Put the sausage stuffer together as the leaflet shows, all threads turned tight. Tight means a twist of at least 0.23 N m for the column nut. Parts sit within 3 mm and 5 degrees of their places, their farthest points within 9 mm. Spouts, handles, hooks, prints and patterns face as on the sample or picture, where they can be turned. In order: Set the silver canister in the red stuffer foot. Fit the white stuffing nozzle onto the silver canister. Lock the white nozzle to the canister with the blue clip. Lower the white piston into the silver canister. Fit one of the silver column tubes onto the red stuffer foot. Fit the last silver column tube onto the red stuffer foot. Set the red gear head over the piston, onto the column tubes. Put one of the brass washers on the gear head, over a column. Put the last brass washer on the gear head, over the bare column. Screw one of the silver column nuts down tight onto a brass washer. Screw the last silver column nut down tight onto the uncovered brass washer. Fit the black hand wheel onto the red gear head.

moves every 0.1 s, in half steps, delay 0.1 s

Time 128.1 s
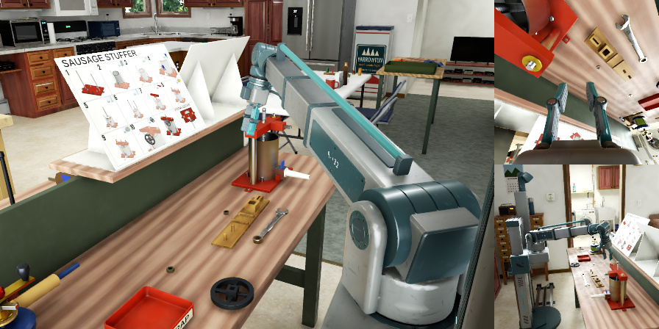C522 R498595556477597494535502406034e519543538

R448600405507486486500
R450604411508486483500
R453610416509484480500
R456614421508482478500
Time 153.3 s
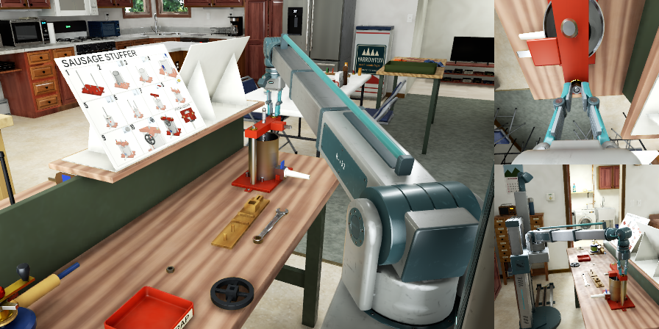C522 R523594616501600501417500556016e527541592

R501500502502644503500
R501500502502644503500
R501500502501644502500
R501500502501644502500
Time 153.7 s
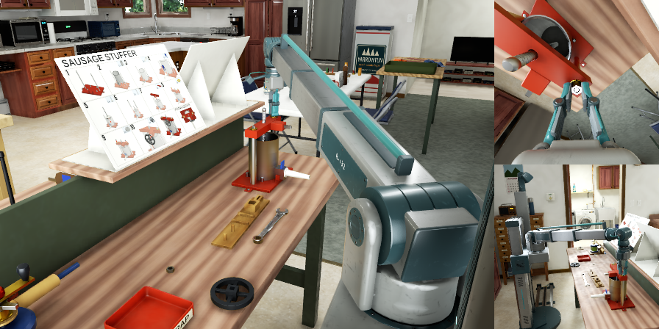C522 R523594616500600501483499599016e527541592

R501500502501646502500
R501500502501646502500
R500500500502646503500
R500500500501638502500
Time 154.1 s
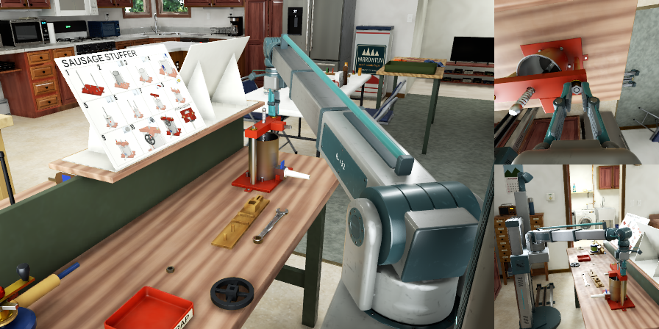C522 R523594617501600501559499580016e527541592

R500500500501600502500
hold
hold
hold
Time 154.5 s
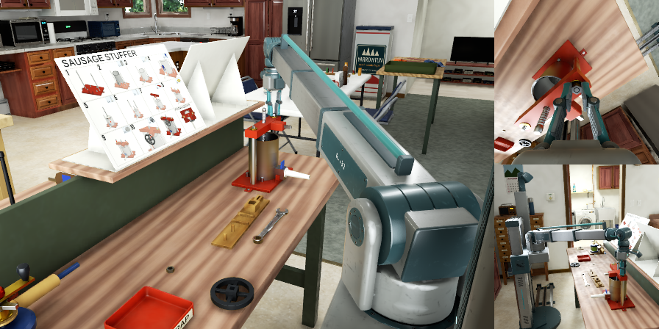C522 R523594617500600501592499539016e527541592

hold
hold
R500500500500500500510
R500500500500500500509
hold
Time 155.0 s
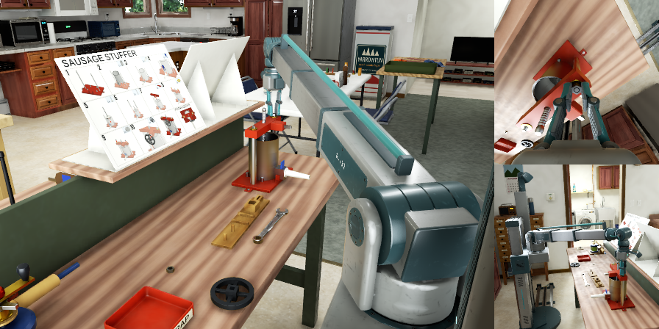C522 R523594617500600501592499538018e527541592

hold
R500500500500476500500
R500500500500434500500
R500500500502394499500
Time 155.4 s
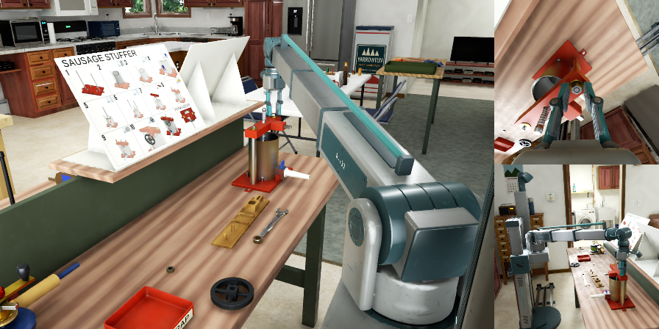C522 R523594617500600501590499544025e527541592

R500500500502368499500
R500500500501358497500
R500500500499356498500
R500500500499356498500
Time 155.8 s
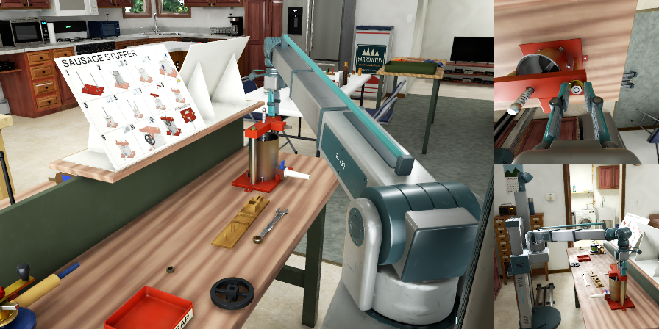C522 R523594617500600502540498592025e527541591

R500500500499356498500
R500500500499356498500
R500500500501354497500
R500500500501354497500
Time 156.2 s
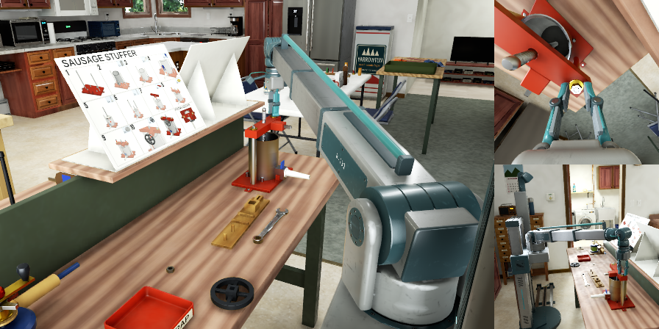C522 R523594617500600501462499593025e527541591

R500500500501354497500
R500500500499356498500
R500500500499356498500
R500500500499356498500
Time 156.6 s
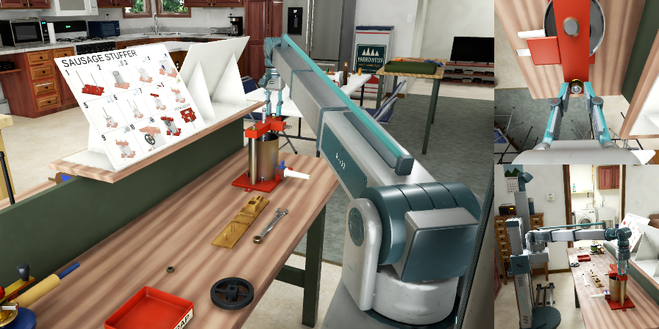C522 R523594617500600502407500536025e527541591

R500500500499356498500
R500500500501356497500
R500500500501354497500
R500500500501354497500
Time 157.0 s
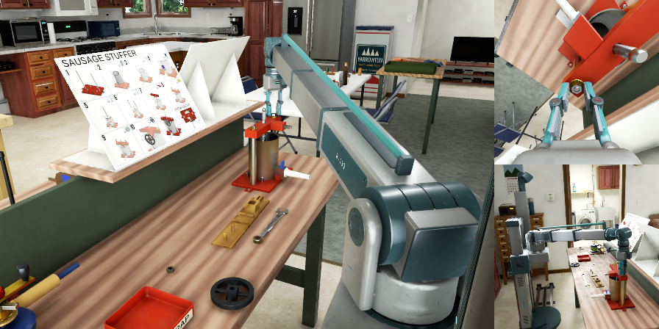C522 R523594617500600501409501459025e527541592

R500500500499354498500
R500500500499356498500
R500500500499356498500
R500500500501356497500
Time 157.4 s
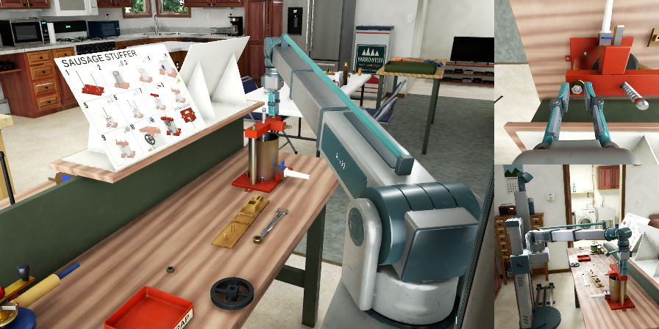C522 R523594617500600501467501406025e527541592

R500500500501356497500
R500500500501356497500
R500500500499356498500
R500500500499378498500
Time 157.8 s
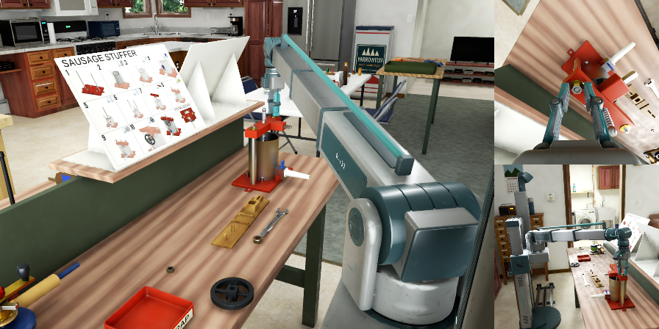C522 R523594617500600502545501411025e527541591

R500500500500422500500
R500500500500462500500
hold
R500500500500498500483
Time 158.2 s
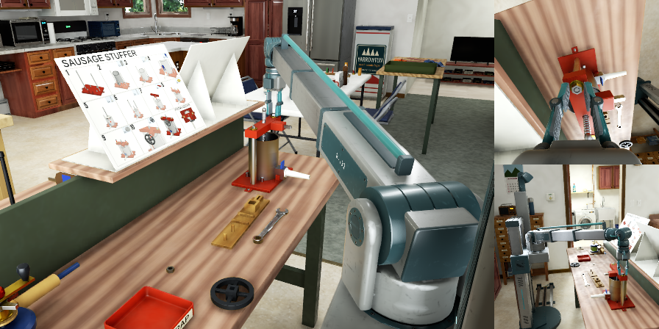C522 R523594617500600501579501439025e527541591

R500500500500500500500
hold
hold
hold
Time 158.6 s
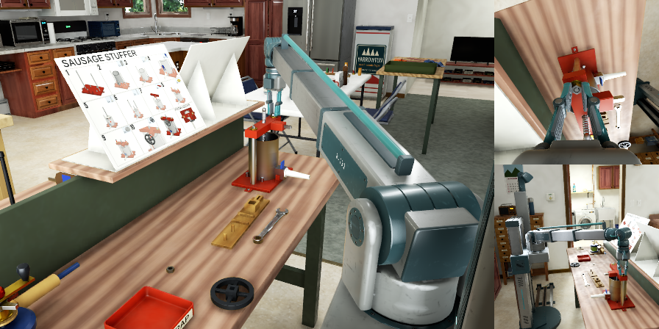C522 R523594617500600501579501439017e527541591

hold
R500500500500524500500
R500500500500568500500
R500500500501608502500
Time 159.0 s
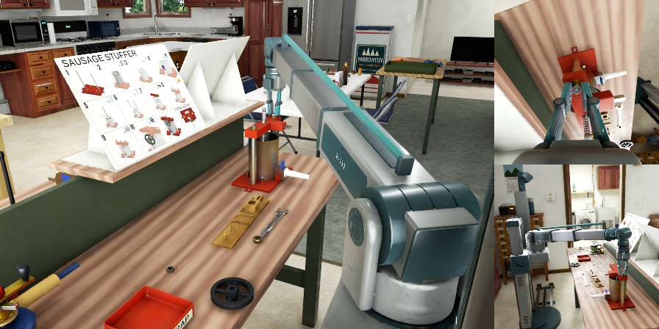C522 R523594617500600501576501435016e527541591

R500500500501632502500
R500500500501640502500
R498500501501644502500
R498500501501646502500
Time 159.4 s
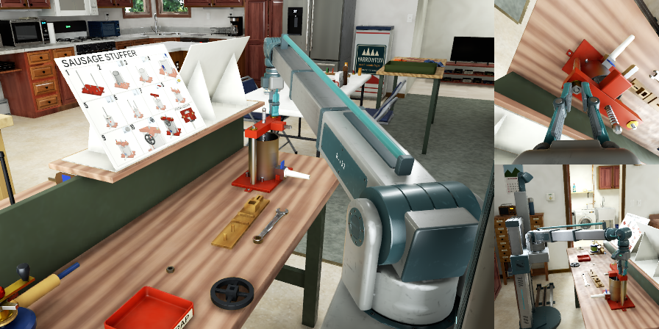C522 R523594617501600501515501401016e527541591

R498500501502646503500
R498500501502644503500
R498500501502644503500
R499500503502644503500
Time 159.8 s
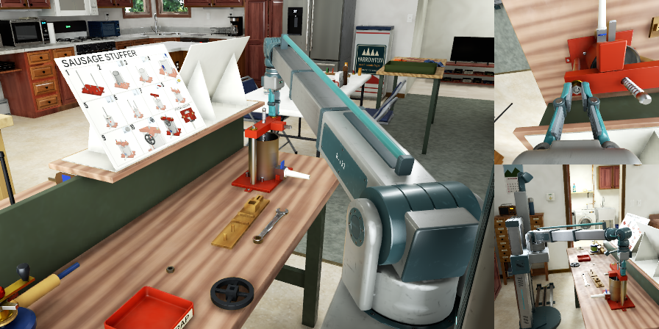C522 R523594616501600501439501421016e527541591

R499500503502646503500
R499500503502646503500
R499500503502646503500
R499500503502644503500
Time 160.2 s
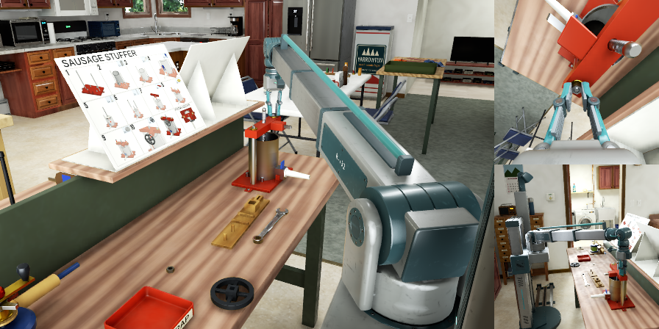C522 R523594616501600501401501489016e527541591

R499500503502644503500
R501500502502644503500
R501500502502646503500
R501500502502646503500
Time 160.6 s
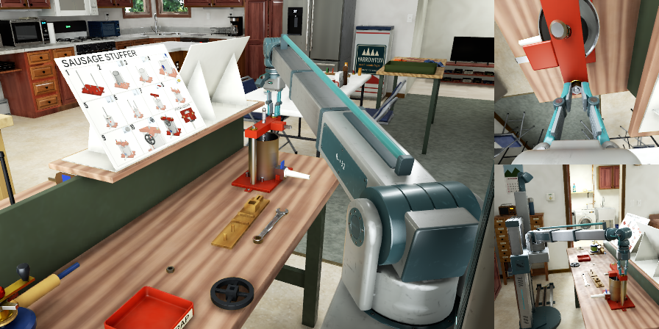C522 R523594616501600501423500564016e526541591

R501500502502646503500
R501500502502644503500
R501500502502644503500
R501500502501644502500
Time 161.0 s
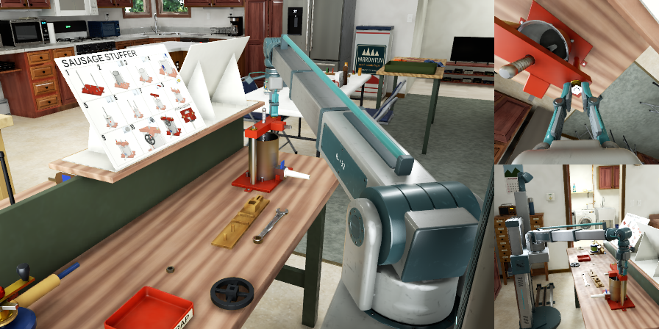C522 R523594617500600501493499600016e527541592

R501500502501646502500
R501500502501646502500
R500500500501646502500
R500500500501620502500
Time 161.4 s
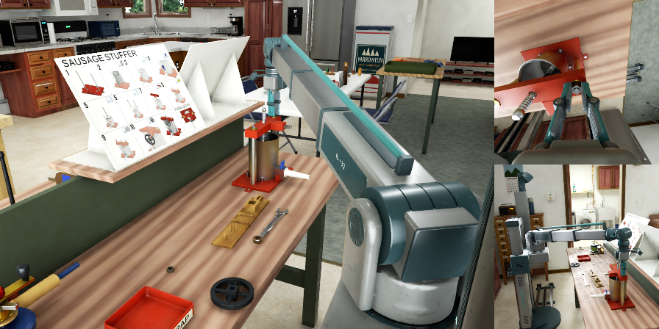C522 R523594617501600501567499574016e527541592

R500500500501578502500
hold
hold
hold
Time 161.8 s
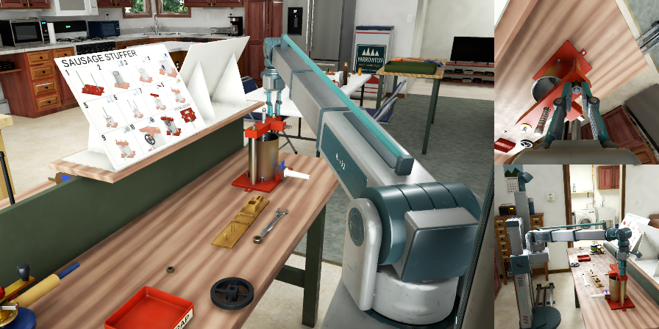C522 R523594617501600501592499538016e527541592

hold
R500500500501500502510
R500500500501500502509
hold
hold
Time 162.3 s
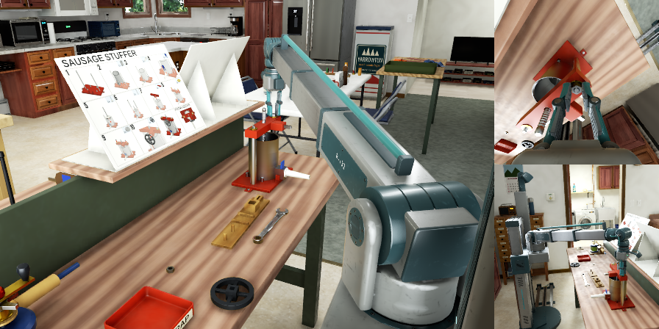C522 R523594617500600501593499538024e527541592

R500500500500492500500
R500500500499456498500
R500500500499412498500
R500500500501378497500
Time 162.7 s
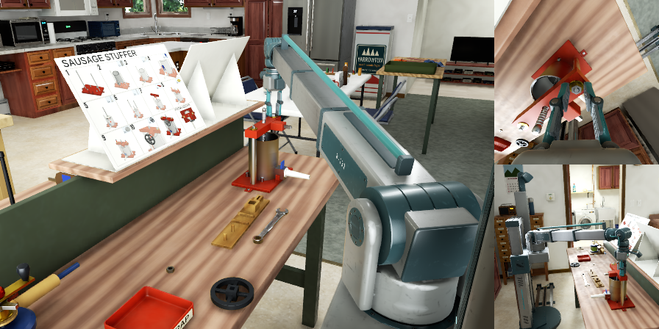C522 R523594617500600501588499548025e527541591

R500502500501362497500
R500500500501356497500
R500500500499354498500
R500500500499354498500
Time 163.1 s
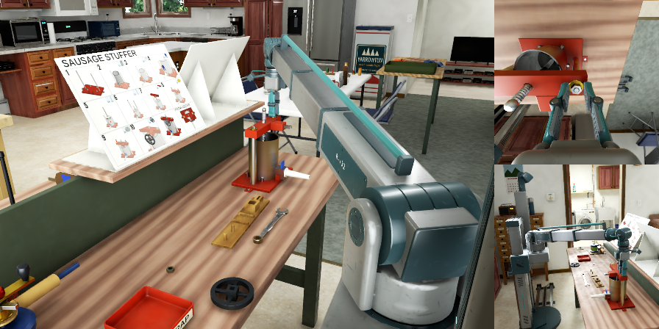C522 R523594617501600502531498595025e527542591

R500500500499356498500
R500500500499356498500
R500500500499356498500
R500500500499356498500
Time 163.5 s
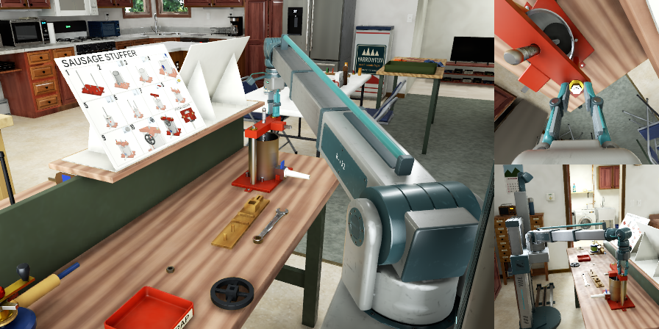C522 R523594617500600501453499588025e527541591

R500500500499356498500
R500500500499354498500
R500500500501354497500
R500500500501354497500
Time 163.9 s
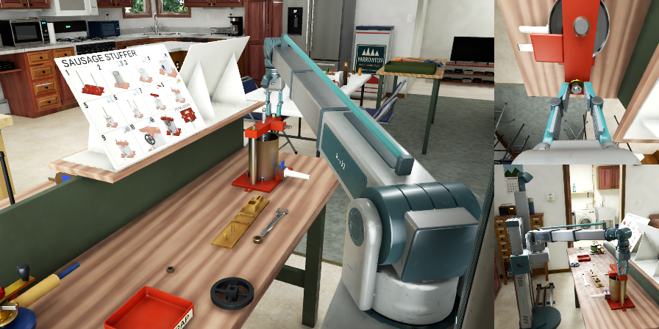C522 R523594617500600501404500527025e527541592

R500500500501356497500
R500500500499356498500
R500500500499356498500
R500500500499356498500
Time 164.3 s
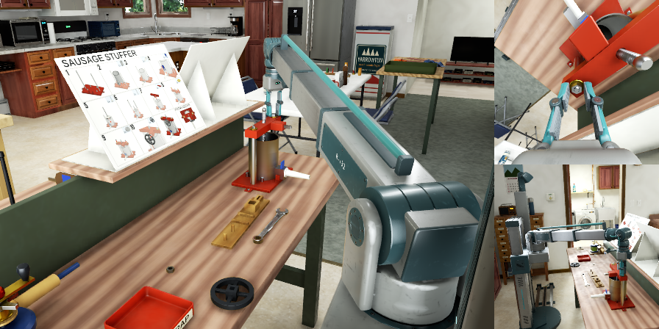C522 R523594617500600501414501450025e527541591

R500500500499356498500
R500500500499356498500
R500500500499354498500
R500500500501354497500
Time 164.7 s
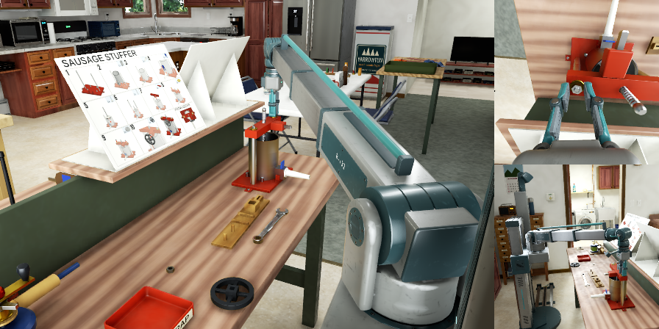C522 R523594617500600501476501403025e527541592

R500500500501354497500
R500500500501356497500
R500500500499364498500
R500500500500400500500
